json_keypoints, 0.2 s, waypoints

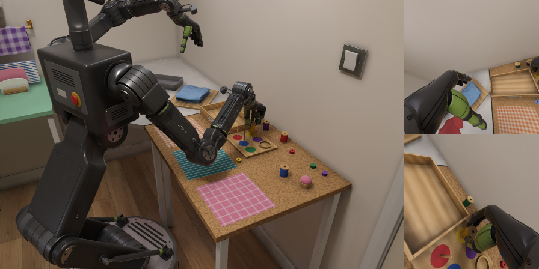R 541 -340 60, 0 -3 -100, 100 -2 0, 22, tips 15 27 124, 23 63 125, 6 65 125, -10 43 56, -22 41 51. L 480 -63 366, 0 0 -100, -100 0 0, 96, tips 15 12 123, 21 -106 124, 4 -106 125, -13 -107 122, -28 -104 102. Base. Camera -513 -910 731, 66 53 -52, 62 -78 -1
{"right": {"points": [540.8, -336.1, 180.1, 519.7, -339.5, 60.2, 561.9, -340.3, 60.2], "thumb": [14.8, 26.6, 124.1], "index": [23.5, 62.7, 125.2], "middle": [6.1, 64.9, 125.0], "ring": [-10.4, 42.9, 55.6], "little": [-22.0, 41.4, 50.6]}, "left": {"points": [480.0, -63.5, 485.9, 421.8, -63.3, 366.0, 537.8, -63.3, 365.7], "thumb": [15.1, 12.0, 123.1], "index": [21.1, -105.7, 124.2], "middle": [4.0, -106.2, 125.3], "ring": [-12.5, -106.9, 121.6], "little": [-28.1, -104.4, 102.2]}, "base": [0.0, 0.0, 0.000]}

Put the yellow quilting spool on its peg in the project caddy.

{"right": {"points": [540.3, -335.4, 174.5, 526.5, -339.0, 54.6, 554.1, -339.5, 54.6], "thumb": [15.7, 37.1, 121.6], "index": [22.8, 57.8, 123.9], "middle": [5.5, 59.3, 123.1], "ring": [-10.6, 43.2, 55.2], "little": [-21.5, 41.4, 50.6]}, "left": {"points": [479.9, -63.4, 485.8, 421.8, -63.3, 365.9, 537.8, -63.2, 365.8]}, "base": [0.0, -0.1, 0.000]}
